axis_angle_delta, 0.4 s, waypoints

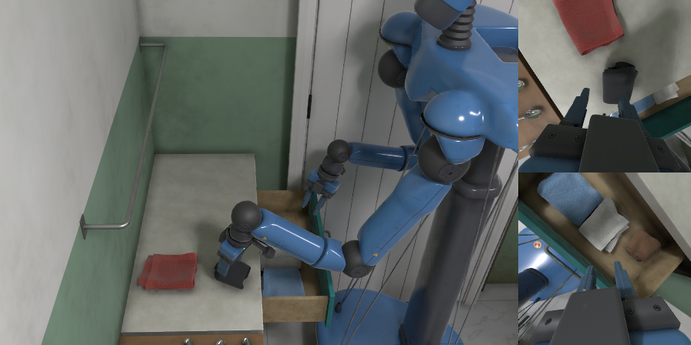R 297 -170 805, 34 11 -94, 79 -57 22, 35. L 563 151 889, 20 -20 -96, -60 -80 5, 55. Base. Camera 543 1187 2014, -4 -79 -62, -100 4 2

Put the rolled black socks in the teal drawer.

right position: -6.7 0.4 -1.3; rotation: -0.05 -0.15 0.99 24.6; gripper: 3.1
left position: 0.4 -0.9 -1.7; rotation: -0.48 0.60 0.63 9.4; gripper: 5.8
base: 0.0 0.0 0.0
